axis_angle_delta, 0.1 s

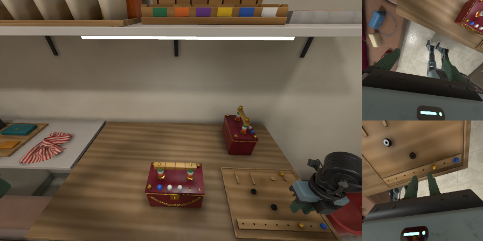R 301 -417 899, -1 0 -100, -24 -97 0, 25. L 289 301 1205, 0 0 -100, 0 -100 0, 110. Base. Head -7 37. Camera 152 -10 1410, 79 -10 -60, -12 -99 0

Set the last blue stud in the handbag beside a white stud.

right position: -1.4 -4.8 -1.3; rotation: -0.11 -0.39 -0.92 1.0
left position: 0.0 0.0 0.0
head: -0.1 0.0
